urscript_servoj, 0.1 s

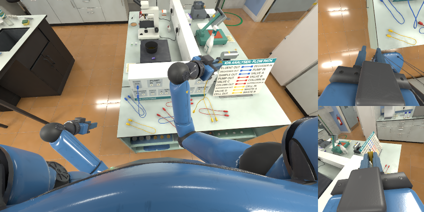R joints -21 21 134 -78 -101 26, 490 -287 1314, 44 -86 -26, -89 -45 -1, 14. L joints 43 -9 135 27 -109 -47, 377 359 1027, 47 -14 -87, -29 -96 0, 30. Torso joints 761. Base. Camera 97 -5 1670, 50 -4 -87, -8 -100 0
servoj([-0.3694, 0.3726, 2.3313, -1.3669, -1.7683, 0.4520]) # right
rq_move(216) # right
servoj([0.7432, -0.1492, 2.3616, 0.4682, -1.8942, -0.8185]) # left
rq_move(175) # left
set_torso([0.761])
set_base([0.000, 0.000, 0.0000])

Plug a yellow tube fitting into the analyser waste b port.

servoj([-0.3152, 0.3311, 2.2984, -1.4283, -1.7413, 0.5220]) # right
rq_move(255) # right
set_base([0.000, 0.000, -0.0001])
